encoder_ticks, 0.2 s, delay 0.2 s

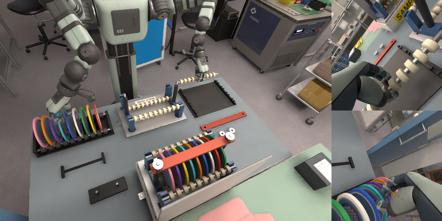R joints 130 15 20 83 70 -18 25, 536 -373 172, -15 -6 -99, 33 -95 1, 14, tips 13 27 104, 20 53 105, 6 53 105, -8 34 55. L joints 145 64 22 130 41 23 -39, 444 306 97, 0 0 -100, -100 0 0, 14, tips 13 -26 104, 20 -53 105, 6 -53 105, -8 -34 49. Torso joints 766. Base. Camera 1041 -228 734, -55 32 -77, 41 91 9
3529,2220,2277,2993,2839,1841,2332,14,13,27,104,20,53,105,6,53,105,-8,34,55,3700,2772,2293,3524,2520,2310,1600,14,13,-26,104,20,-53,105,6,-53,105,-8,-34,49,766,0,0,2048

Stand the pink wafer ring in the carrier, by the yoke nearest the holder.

3372,2181,2054,2675,2855,1594,2211,9,13,27,104,20,52,105,6,51,106,-8,33,55,3667,2501,2441,3585,2584,2281,1950,0,15,-45,97,18,-43,102,5,-43,101,-8,-35,48,766,0,0,2048
